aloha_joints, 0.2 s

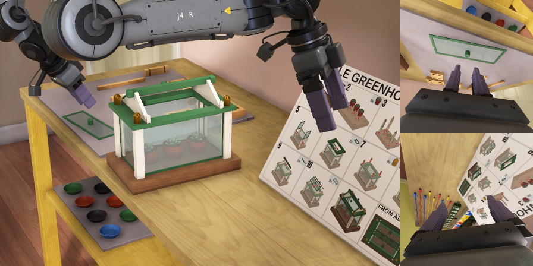R joints -13 20 -15 113 22 -81 34, 406 -304 261, 32 -22 -92, 56 83 0, 94. L joints -40 35 -63 84 62 -22 61, -4 303 81, 48 26 -84, -47 88 0, 28. Torso joints 727. Base. Camera -17 -1251 688, 18 89 -42, 98 -20 0
[-0.699, 0.608, -1.093, 1.475, 1.083, -0.388, 1.072, 0.30, -0.235, 0.351, -0.268, 1.977, 0.388, -1.411, 0.591, 1.00, 0.727, 0.000, 0.000, 0.000]

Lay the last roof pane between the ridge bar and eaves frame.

[-0.658, 0.583, -1.106, 1.402, 1.055, -0.387, 1.114, 0.30, -0.236, 0.351, -0.267, 1.978, 0.388, -1.410, 0.591, 1.00, 0.727, 0.000, 0.000, 0.000]
